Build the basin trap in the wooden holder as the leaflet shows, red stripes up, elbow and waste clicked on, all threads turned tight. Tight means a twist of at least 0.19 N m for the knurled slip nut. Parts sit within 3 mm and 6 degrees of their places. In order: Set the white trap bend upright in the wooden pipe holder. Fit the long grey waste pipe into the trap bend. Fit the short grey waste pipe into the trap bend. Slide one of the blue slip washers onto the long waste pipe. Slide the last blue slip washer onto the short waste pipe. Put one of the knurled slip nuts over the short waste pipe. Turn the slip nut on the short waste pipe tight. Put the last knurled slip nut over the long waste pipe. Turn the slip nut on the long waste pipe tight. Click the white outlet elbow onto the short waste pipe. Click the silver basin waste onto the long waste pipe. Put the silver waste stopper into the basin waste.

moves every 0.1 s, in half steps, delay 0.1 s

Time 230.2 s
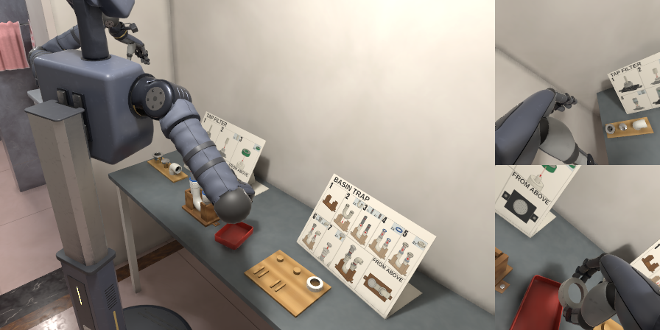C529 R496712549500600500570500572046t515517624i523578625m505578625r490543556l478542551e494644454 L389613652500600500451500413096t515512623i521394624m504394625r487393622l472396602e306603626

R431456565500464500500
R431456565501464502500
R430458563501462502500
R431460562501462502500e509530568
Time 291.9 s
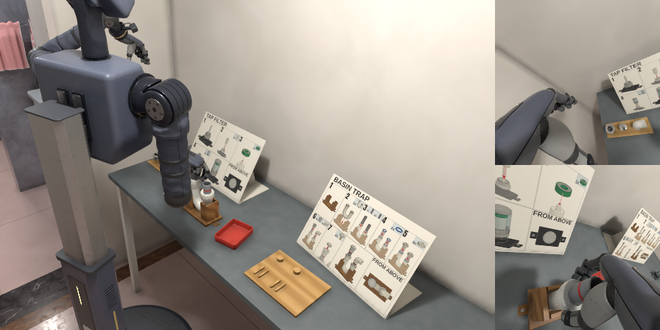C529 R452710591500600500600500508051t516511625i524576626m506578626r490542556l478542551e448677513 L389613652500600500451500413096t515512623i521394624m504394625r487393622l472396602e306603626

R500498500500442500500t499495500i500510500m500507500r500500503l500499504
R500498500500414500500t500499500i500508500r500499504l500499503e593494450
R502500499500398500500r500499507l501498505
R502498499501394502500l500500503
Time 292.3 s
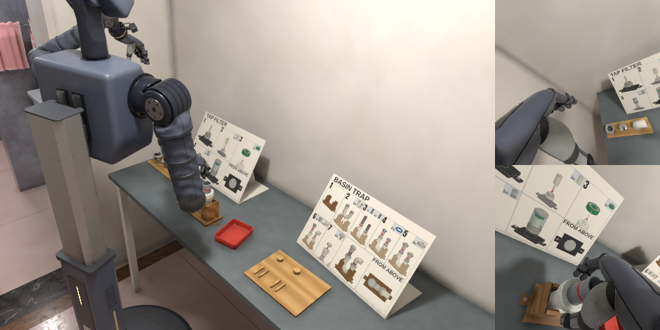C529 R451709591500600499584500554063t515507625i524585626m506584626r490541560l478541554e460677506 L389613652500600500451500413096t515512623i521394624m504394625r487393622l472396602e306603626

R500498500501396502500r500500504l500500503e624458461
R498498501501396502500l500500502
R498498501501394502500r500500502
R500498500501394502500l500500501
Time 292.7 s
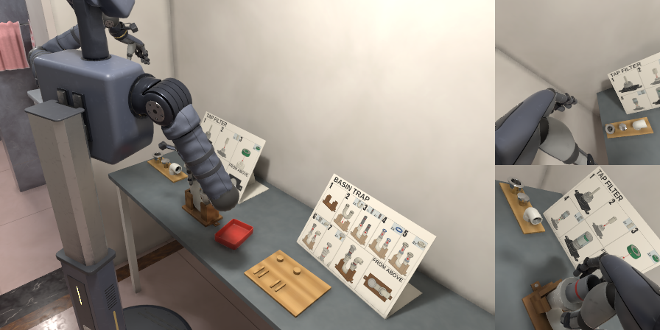C529 R452710591501600499521501598062t515508625i524585626m506585626r490541565l478540557e486668499 L389613652500600500451500413096t515512623i521394624m504394625r487393622l472396602e306603626

R500498500501396502500l500500501
R500498500500398503500
R503498500500402503500
R502498503501408502500l501499501
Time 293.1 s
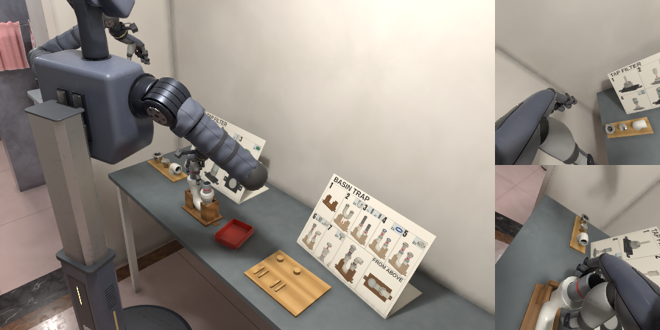C529 R451709591501600499446501584062t515508625i524585626m506585626r490541566l478540558e507652504 L389613652500600500452500413096t515512623i521394624m504394625r487393622l472396602e306603626

R502498503501412502500e533444570
R501498502500414503500
R501498502498412501500
R498500501500404500500
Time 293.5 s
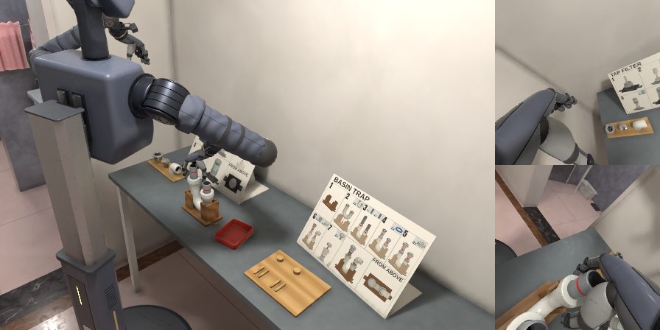C529 R452710591500600500406500534062t515508625i524585626m506585626r490541566l479539559e514641518 L389613652500600500452500413096t515512623i521394624m504394625r487393622l472396602e306603626

R497498502500396500500
R497498502498394501500
R498498501498394501500
R498498501499396498500e452484589
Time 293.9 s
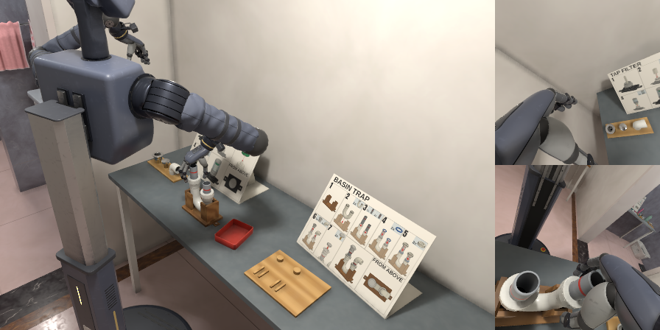C529 R452709591500600501409500459062t515508625i524585626m506585626r490541566l479539559e508640535 L389613652500600500451500413096t515512623i521394624m504394625r487393622l472396602e306603626

R498498501499396498500
R500498500499394498500e450472580
R500500500500394497500
R501498502500394497500
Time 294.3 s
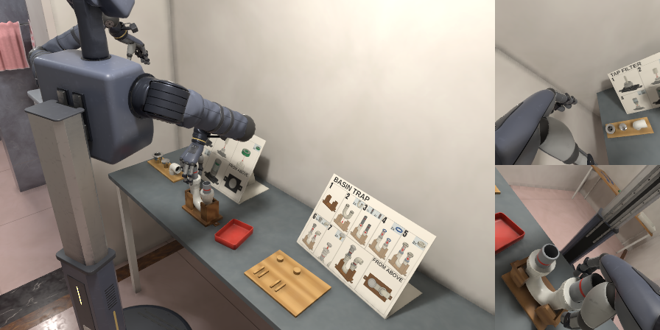C529 R452709591499600501464500407062t515508625i524585626m506585626r490541566l479539559e498636553 L389613652500600500452500413096t515512623i521394624m504394625r487393622l472396602e306603626

R501498502499394498500e459476549
R500500500499396498500
R500500500500402497500
R500498500500422497500
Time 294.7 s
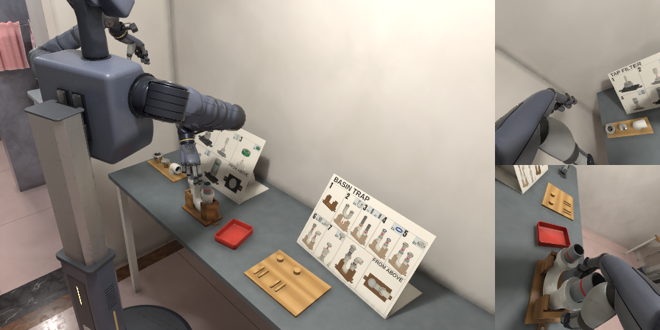C529 R452710591499600500540500409062t515508625i524585626m506585626r490541566l479539559e490631563 L389613652500600500451500413096t515512623i521394624m504394625r487393622l472396602e306603626

R500498500499446498500
R500500500500474500500
hold
R500500500500500500500
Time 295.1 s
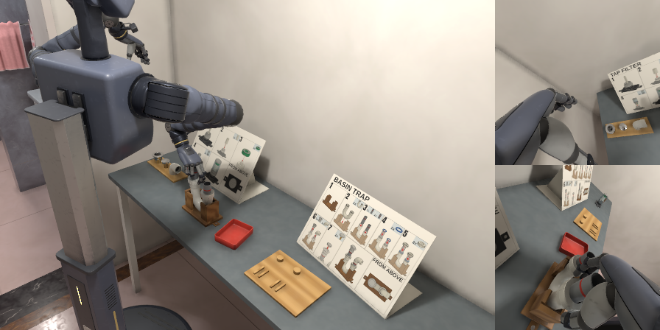C529 R452709591500600500568500427062t515508625i524585626m506585626r490541566l479539559e488628565 L389613652500600500451500413096t515512623i521394624m504394625r487393622l472396602e306603626

hold
Rt500504500i500497500m500495500
R500500500500504500500
R500500500500508500500t500504500i500496500m500495500
R500500500500508500500t500504500i500496500m500494500
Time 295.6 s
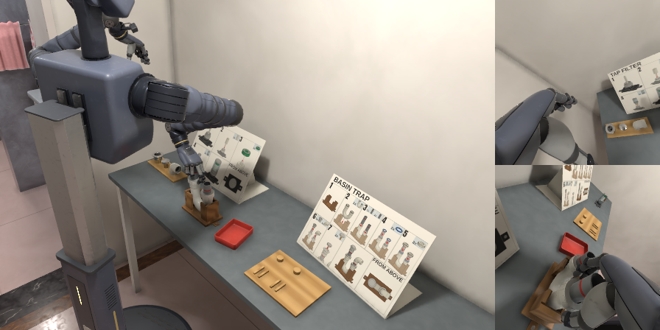C529 R452709591500600500568500426057t515511625i524583626m506581626r490541566l479539559e487628565 L389613652500600500451500413096t515512623i521394624m504394625r487393622l472396602e306603626

R500500500500512500500t500504500i500496500m500494500
R500502500500522500500t500499500i500495500m500499500
R500504500500540500500i500494500e504508495
R500504500500570500500i500494499m500500499
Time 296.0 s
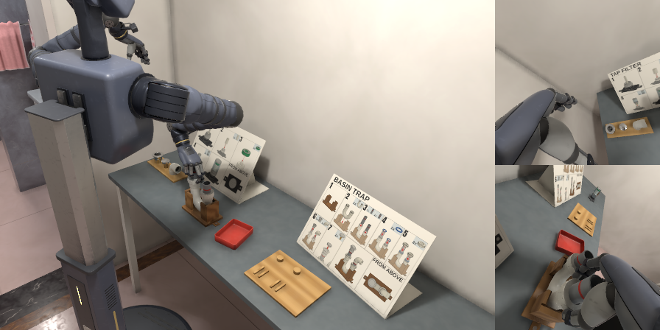C529 R452709591500600500559500420051t515512625i524578626m507578626r490541566l479539559e488629565 L389613652500600500451500413096t515512623i521394624m504394625r487393622l472396602e306603626

R500500500500594500500t500502499i500498499m500498499
R502500499500602500500t500509499i499497499m500495499r500500499l500500499
R502500499501604502500t501515498i499494499m500492498r500500497l500500497e539516458
R502500499501604502500t502517498i499492499m499492498
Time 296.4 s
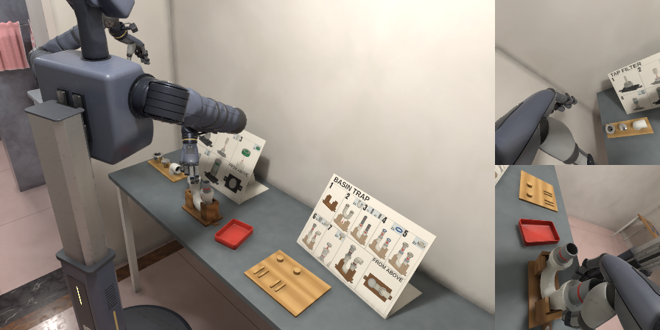C529 R451710591500600500490500400048t514513624i524575625m507577625r490541565l479539559e494634557 L389613652500600500451500413096t515512623i521394624m504394625r487393622l472396602e306603626

R502500499501604502500t502517498i499491499m499491498r500500497l501500497
R500500500500604500500r500500497l501501498
R500500500500604500500l501501498e552512423
R500500500503602500500r500500497l500500498
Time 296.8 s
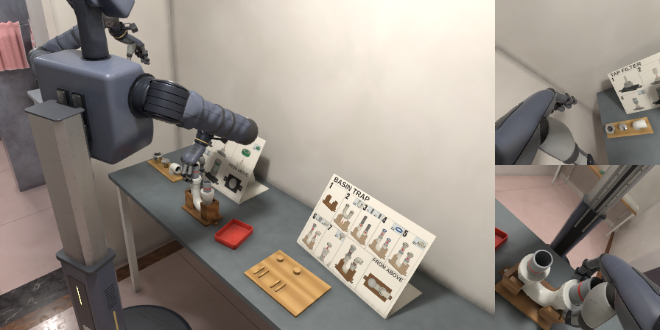C529 R451710591500600499429500430047t514514624i524574625m506576625r490540562l479539556e501638547 L389613652500600500451500413096t515512623i521394624m504394625r487393622l472396602e306603626

R502500499503602500500
R503500500503604500500m500491498r500500497l500500498
R503500500502604499500e536498415
R502500499503602500500e522510416
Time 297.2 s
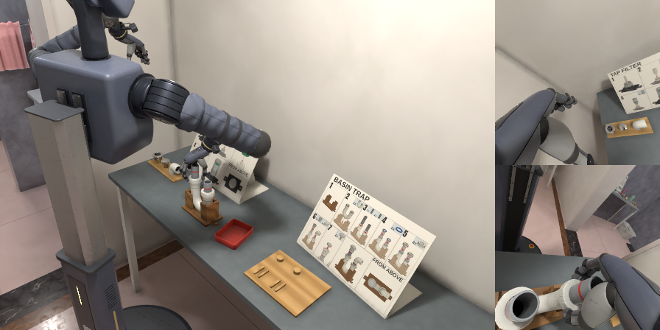C529 R451710591500600499400500500047t515514624i524575626m506577625r490540559l479540553e511640529 L389613652500600500451500413096t515512623i521394624m504394625r487393622l472396602e306603626

R502502499503598500500t502515498m500490497r499501498l500501499e493544405
R504502499503594500500e473560408
R503502498502592499500
R502502499502596499500r500502499l500501499
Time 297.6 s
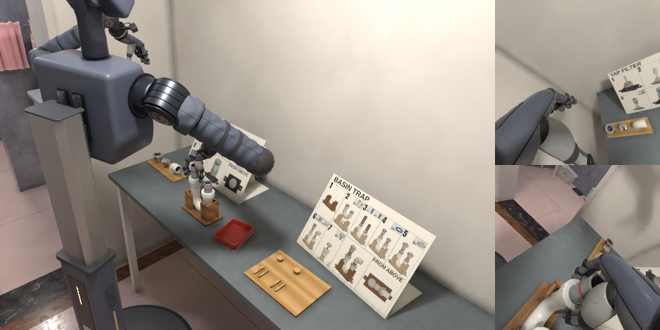C529 R451710591500600499426500567047t515514624i524575626m507577625r490541557l479541552e511647511 L389613652500600500451500413096t515512623i521394624m504394625r487393622l472396602e306603626

R502502499502600499500
R502502499500604497500
R502504499500606497500
R500502497502606496500
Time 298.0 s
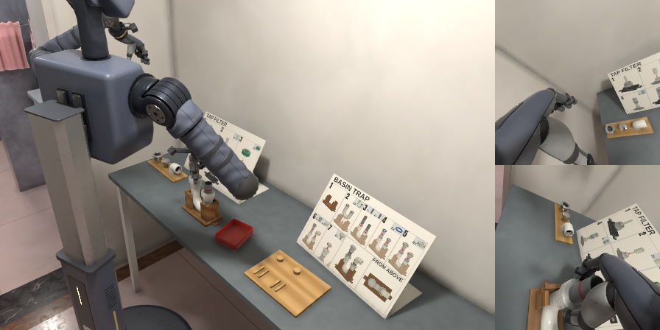C529 R451710592499600499491501600046t515514624i524575626m507577625r490543556l478542551e497661499 L389613652500600500451500413096t515512623i521394624m504394625r487393622l472396602e306603626

R500502497500604497500
R502502499499604496500
R502502499499606496500e371536542
R499502498498606497500
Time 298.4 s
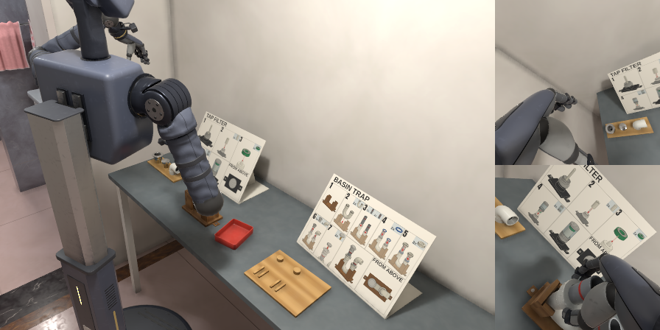C529 R452710592499600500571501570047t516514624i524575626m507576625r490543556l478542551e464676502 L389613652500600500451500413096t515512623i521394624m504394625r487393622l472396602e306603626

R499502498499602498500
R499502498499582498500e429500556
R498502497498554497500t499516498e475496547
R499502498498528497500
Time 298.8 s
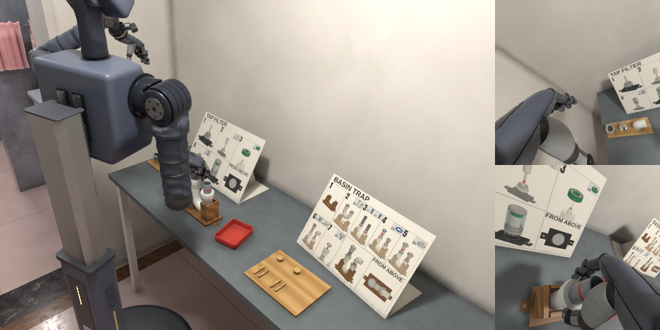C529 R452710592499600501599501511047t516514624i524574625m507576625r490543556l478542551e448677513 L389613652500600500451500413096t515512623i521394624m504394625r487393622l472396602e306603626

R499502498499510498500
hold
hold
R500500500500500500500
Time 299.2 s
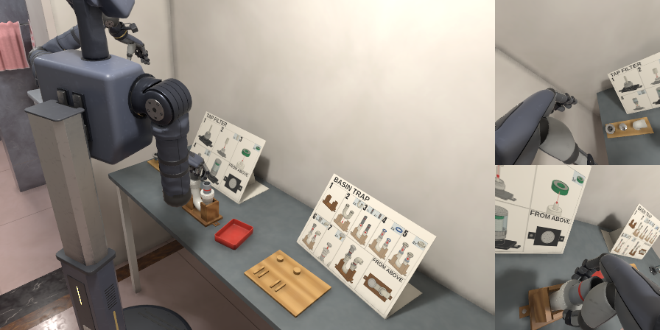C529 R452710592500600501600500502047t515513624i524574625m507576625r490543556l478542551e447677514 L389613652500600500451500413096t515512623i521394624m504394625r487393622l472396602e306603626

hold
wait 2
R500500500500500500500
hold
Rt502517498
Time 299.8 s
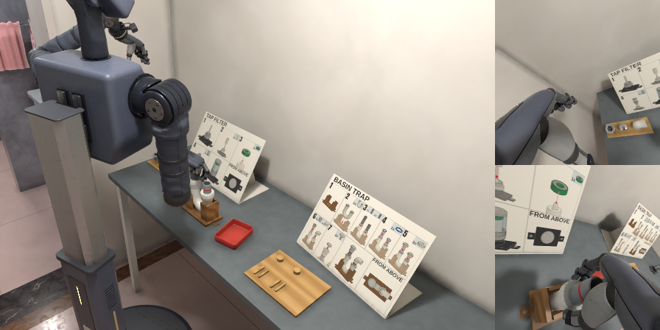C529 R452710592499600501600500501047t514513624i524574625m507576625r490543556l478542551e447677514 L389613652500600500451500413096t515512623i521394624m504394625r487393622l472396602e306603626

hold
hold
R499500498499496498500t501509499i499496499m500495499
R499500498497490500500t500501500i500499500m500499500
R499500498497480500500t499499500i500501500m500501500
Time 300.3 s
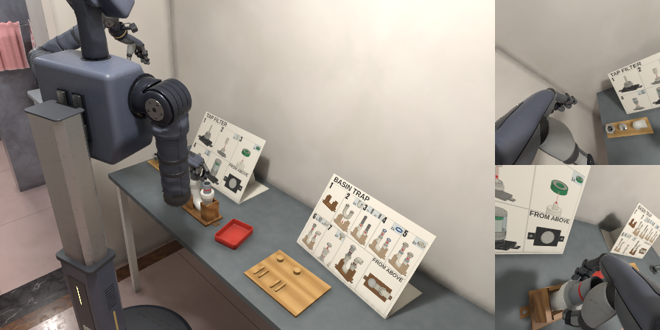C529 R452710592500600501600500503047t515512624i524574625m507576625r490543556l478542551e448677513 L389613652500600500451500413096t515512623i521394624m504394625r487393622l472396602e306603626

R499500498499468498500t499498500i500503500m500503500
R499498498500436500500t499497500i500504500m500504500
R500498500500406500500t499494500i500510500m500507500r500499502l500499501e597494446
R500498500500394500500t500496500i500509500m500506500l500499504
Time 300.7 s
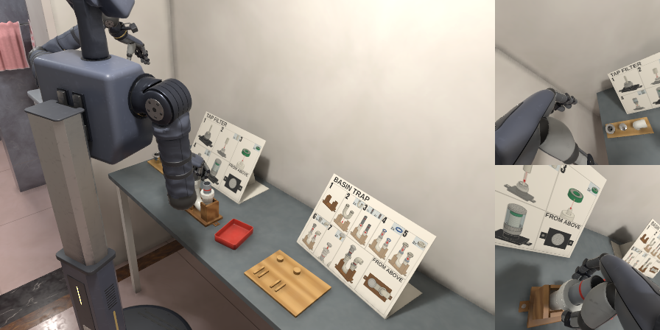C529 R452710591500600500596500529053t515510624i524577625m507579625r490543556l478542551e454677509 L389613652500600500451500413096t515512623i521394624m504394625r487393622l472396602e306603626

R500498500500392500500t500499500i500506500m500505500r500498506l500499503e625468453
R500498500501390502500t501502500r500499504l501499505
R498498501501390502500l500500503
R497498500501390502500r500500502l500500503e626428497
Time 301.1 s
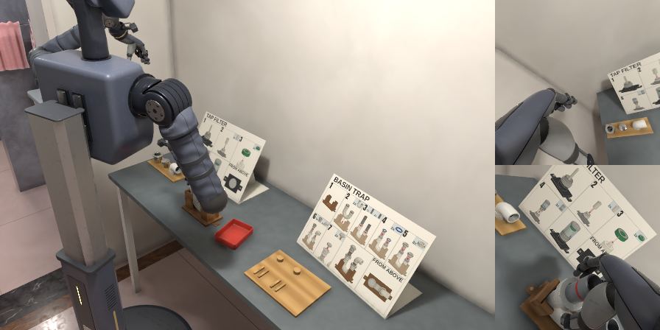C529 R452710591501600499546500589063t515507624i524585626m507585625r490541561l478540555e480671499 L389613652500600500451500413096t515512623i521394624m504394625r487393622l472396602e306603626

R498498501501390502500r500500502
R500498500501394502500r500500502
R500498500500400503500r500500502l501500501
R501496502500406503500r500500502
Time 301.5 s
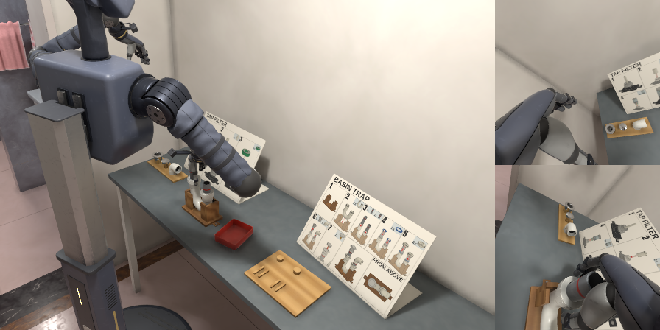C529 R451710591501600500467501594062t515508624i524585626m507585625r490541563l478540558e504655503 L389613652500600500452500413096t515512623i521394624m504394625r487393622l472396602e306603626

R502496503501410502500
R501498502501410502500r500499501l500499501e533434580
R501498502498406501500e518442590
R502498503500402500500
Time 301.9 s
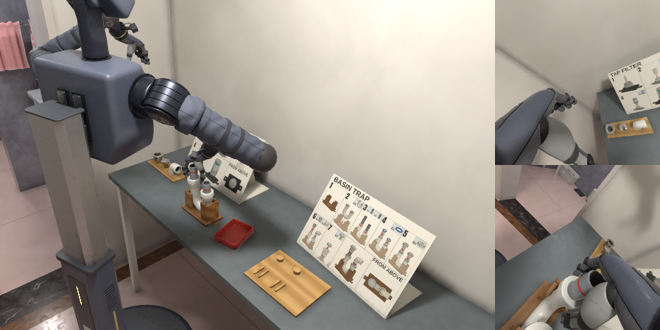C529 R451710591501600500415501552062t515508624i524585626m507585625r490541565l479540559e515640517 L389613652500600500452500413096t515512623i521394624m504394625r487393622l472396602e306603626

R497498502500396503500
R497498500498392501500
R497498500500390500500e456490594
R498498501500388500500
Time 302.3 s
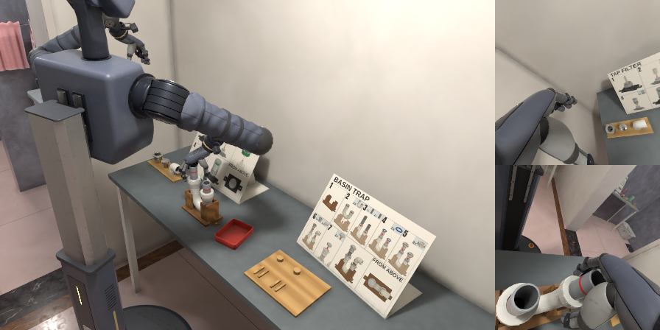C529 R452710591500600500402500480062t515508624i524585626m507585625r490540566l478539559e510637534 L389613652500600500451500413096t515512623i521394624m504394625r487393622l472396602e306603626

R500498503499390498500
R498500501499390498500
R498498501499390498500e444480572
R500498500499394498500
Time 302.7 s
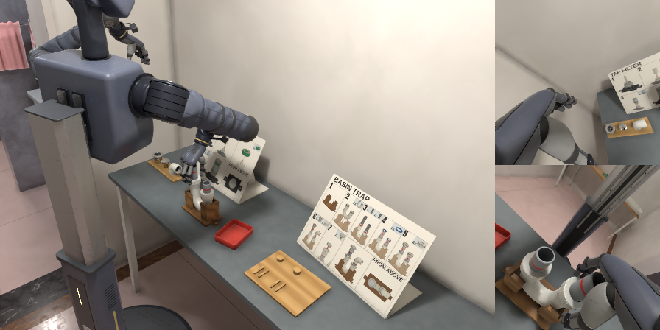C529 R451710591499600500457500410062t515508624i524585626m507585625r490540566l478539559e496634556 L389613652500600500452500413096t515512623i521394624m504394625r487393622l472396602e306603626

R500498500500414497500
R500498500500440497500
R500498500499470498500
hold
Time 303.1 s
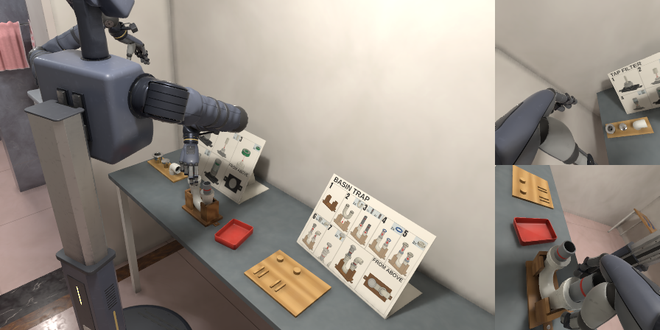C529 R451710591500600500508500400062t515508624i524585626m507585625r490540566l478539559e491632561 L389613652500600500451500413096t515512623i521394624m504394625r487393622l472396602e306603626

R501500502500498500500
hold
R500500500
R499500498500502500500t500505500i500495500m500495500
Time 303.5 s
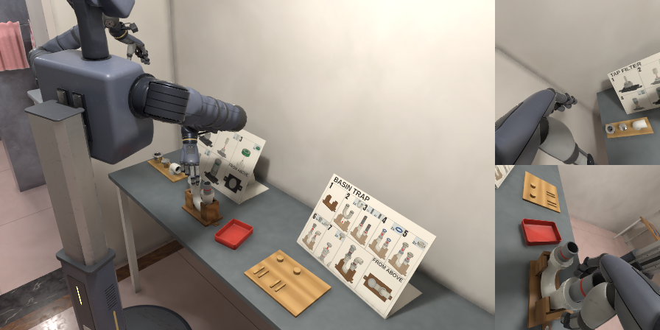C529 R452710591500600500513500401062t515508624i524585626m507585625r490540566l478539559e491631562 L389613652500600500451500413096t515512623i521394624m504394625r487393622l472396602e306603626

R499500498500504500500
R500500500500506500500t500505500i500495500m500495500
R500500500500508500500t500504500i500495500m500496500
R500500500500512500500t500504500i500495500m500496500
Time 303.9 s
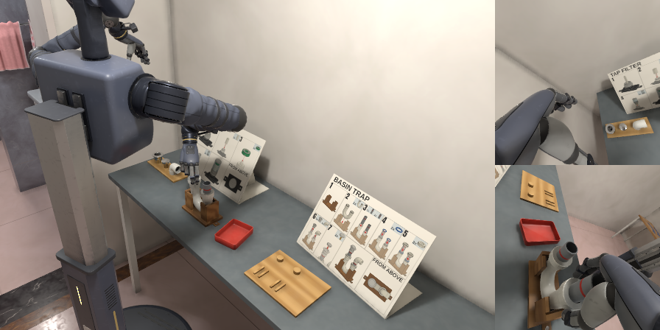C529 R451710591500600500510500401053t515513624i524581626m507581625r490540566l478539559e491632562 L389613652500600500451500413096t515512623i521394624m504394625r487393622l472396602e306603626

R502502499500522500500t500504500i500495500m500499500
R502504499500538500500t500501500i500499500e515502486
R500504500502564499500t501511499i499495499m499495499r500501499l501500499
R500502500502584499500t502521496i499491498m499490498r500500497l501500497
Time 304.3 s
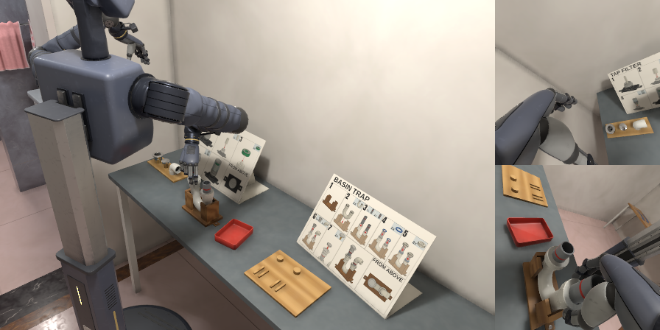C529 R451710591500600500492500400049t515514624i524577626m507579625r490540566l478539559e492632560 L389613652500600500451500413096t515512623i521394624m504394625r487393622l472396602e306603626

R502500499501594502500t503526495i498487498m499487497
R502500499501596502500r500500497l501500497e551512439
R502500499501596502500t503526495i498486498m500486497r500500497l501500498
R500500500501596502500t503526494l500500498
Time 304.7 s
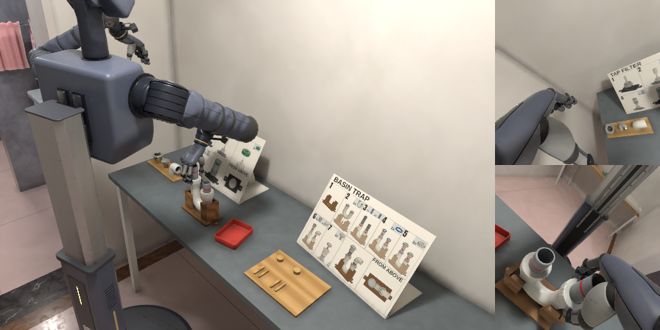C529 R452710591501600500432501427046t515516624i524576625m506578625r490540563l479539556e502635549 L389613652500600500451500413096t515512623i521394624m504394625r487393622l472396602e306603626

R500500500501596502500r500500497l500500498
R500500500500594500500e541500421
R502500499500594500500t502526494r500501497l500501498
R502500499503596500500
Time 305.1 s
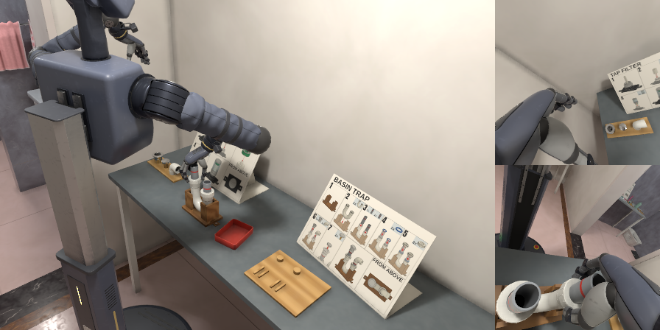C529 R451710591501600499400501490046t515516624i524576626m506578625r490540559l479539554e511637533 L389613652500600500451500413096t515512623i521394624m504394625r487393622l472396602e306603626

R499500498503594500500e518512424
R499500498503590500500r499501499l500501499e493546415
R500500500502590499500e466572408
R500500500502590499500
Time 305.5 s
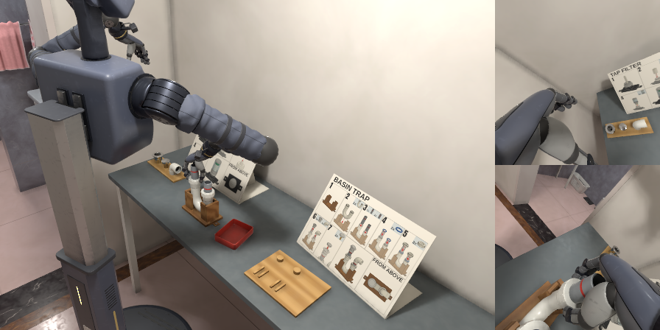C529 R451710591500600500418500557046t515517624i524576626m506578625r490541557l479540552e514641516 L389613652500600500452500413096t515512623i521394624m504394625r487393622l472396602e306603626

R500500500502572499500r500501499l500501499
R500502500502550499500
R501502502502538499500
R503502500502534499500
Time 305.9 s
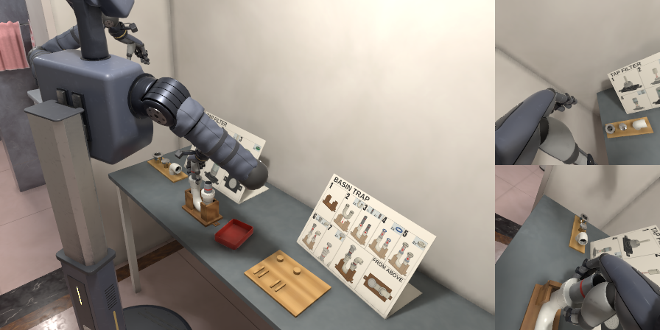C529 R451710591500600500458500591046t515517624i524576626m506578625r490542556l478542551e506653504 L389613652500600500451500413096t515512623i521394624m504394625r487393622l472396602e306603626

R503502500502532499500
R500502500500532500500
R502502499500532500500
R502502499499532498500
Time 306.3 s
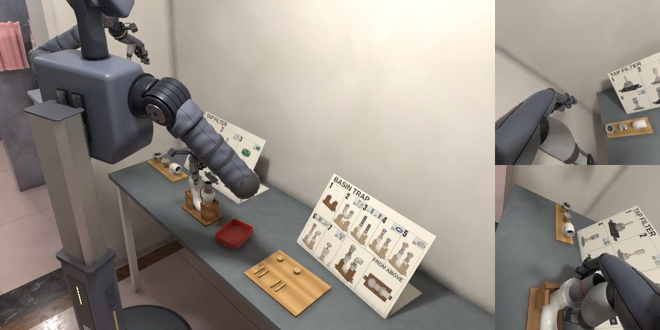C529 R451710591500600500482500598046t516517624i524576626m506578625r490542556l478542551e500658500 L389613652500600500451500413096t515512623i521394624m504394625r487393622l472396602e306603626

R502502499500532497500
R502502499502530499500
R502502499500530500500
R502502499500532500500
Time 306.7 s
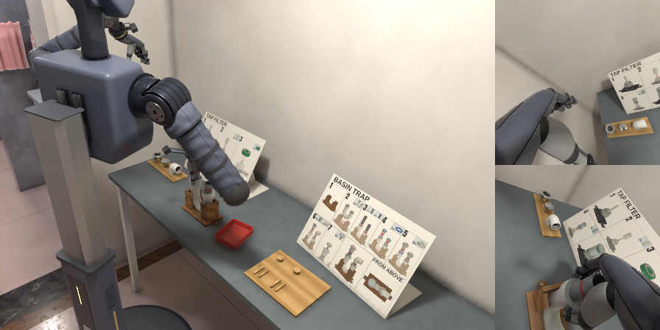C529 R451710591500600500506500600046t516517624i524576626m506578625r490542556l478542551e493664498 L389613652500600500452500413096t515512623i521394624m504394625r487393622l472396602e306603626

R500502500500532500500
R500502500500532500500
R502502499500532497500
R502502499500532497500
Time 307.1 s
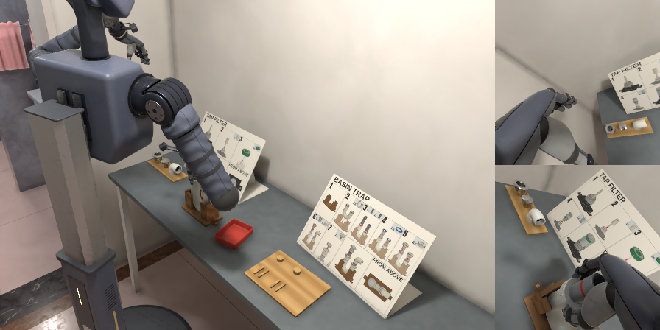C529 R451710592499600500530500595046t515517624i524576626m506578625r490542556l478542551e485668498 L389613652500600500451500413096t515512623i521394624m504394625r487393622l472396602e306603626

R502502499500532500500
R502502499500532500500e469516509
R502502499500532500500
R503502498500532500500
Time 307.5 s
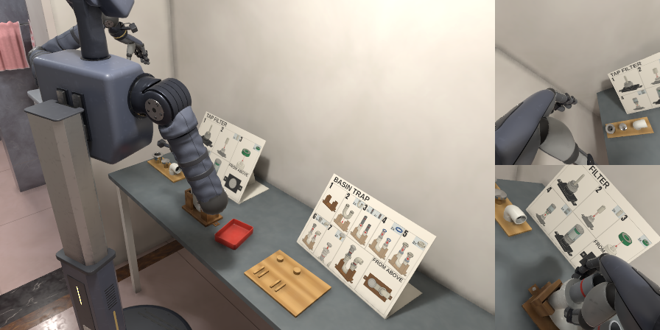C529 R451710592500600500554500584046t512517624i524576626m507579625r490542556l478542551e475673499 L389613652500600500451500413096t515512623i521394624m504394625r487393622l472396602e306603626

R503502498499532498500
R503502498499532498500t507526495m499485496r500501500
R502502496500526500500
R502502496500518500500t509526494
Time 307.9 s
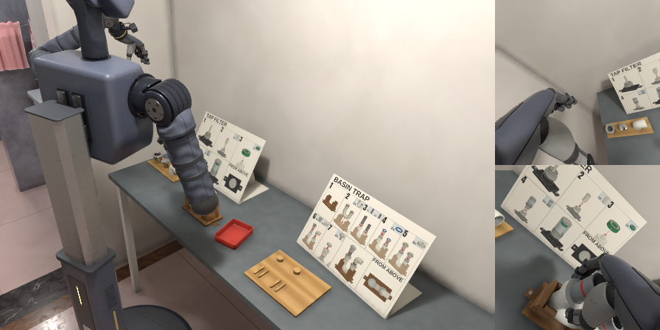C529 R451710592500600500569500572046t511516624i525575626m507579625r490542556l478542551e469675501 L389613652500600500452500413096t515512623i521394624m504394625r487393622l472396602e306603626

R503504498499514498500
R503504498499512498500e493500510
R503502498498512501500t511527494
R503502498498512501500e500500510
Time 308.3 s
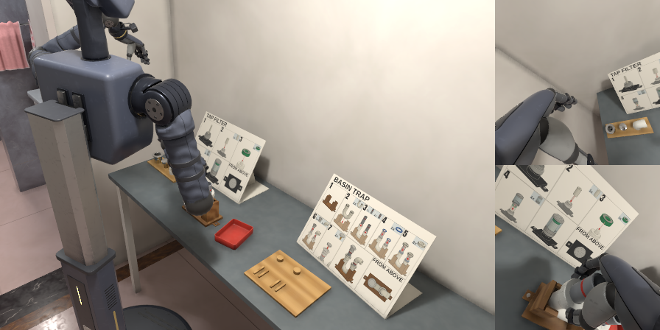C529 R451710592501600501577499564046t510516624i525575626m507579625r490543556l478542551e466676502 L389613652500600500451500413096t515512623i521394624m504394625r487393622l472396602e306603626

R503504498500514500500
R503504498500514500500t514527494
R502502496498514501500
R502500499500500500500t517527494i496487497
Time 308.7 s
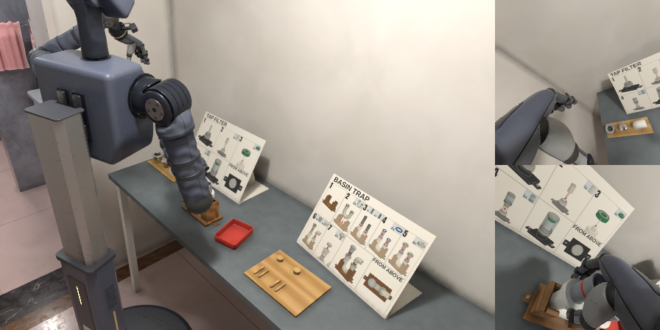C529 R451710592500600501581500558045t509517624i526575626m507579625r490543556l478542551e464676504 L389613652500600500452500413096t515512623i521394624m504394625r487393622l472396602e306603626

hold
Rt518527494
hold
hold
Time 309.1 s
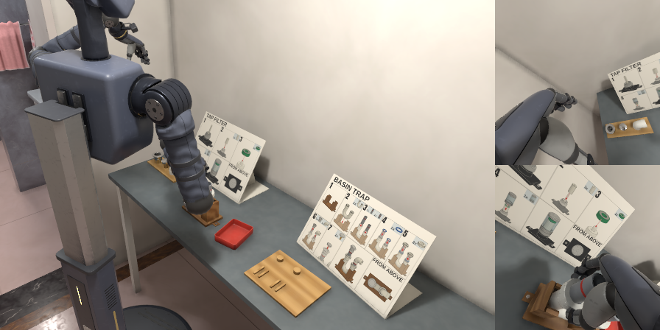C529 R451710592500600501580499560046t511516624i526575626m507579625r490543556l478542551e465676503 L389613652500600500451500413096t515512623i521394624m504394625r487393622l472396602e306603626

Rt518528493
hold
Rt509526494i496487497m499485496 Li501500500r500513502l500503502
Rt505525494 Li502500500m501500500r500546492l502524507
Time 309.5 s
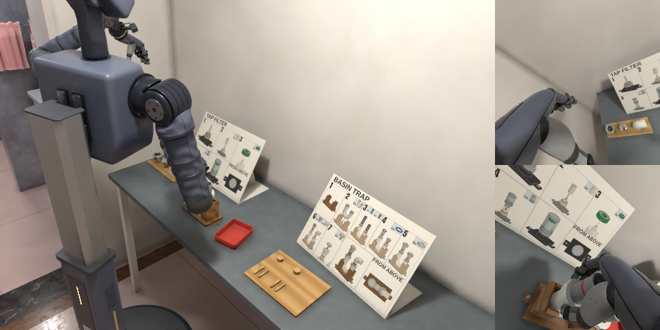C529 R451710592500600501580499560044t521518624i525574625m506578625r490543556l478542551e465676503 L389613652500600500451500413096t515512623i521394624m504394625r487393622l472396602e306603626

Li502500500m502500500r502561468l506556494
Rt504525494 Lr503548450l507560465
Lr502520455l504537454
Lr501504476l501509465
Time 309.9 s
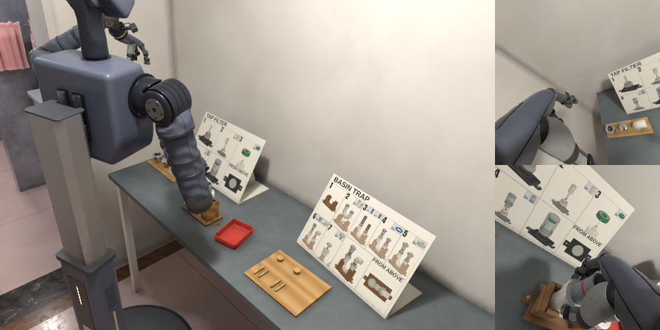C529 R451710592500600501580499560044t520518624i524574625m506578625r490543556l478542551e465676503 L389613652500600500452500413096t515512623i523394624m506394625r489456591l477452595e306603626

Rt503525494 Lr500500492
Rt503522495i497489498m500486496 L502500499t500499501i501503501m500502500r500500497l501499495
Rt501510498i499495499m500494498 L507518500499502498500t500490501i501513501m500510500
Rt501500500i500501500m500501500 L514544502499504498500t500488501i500515501m500512500
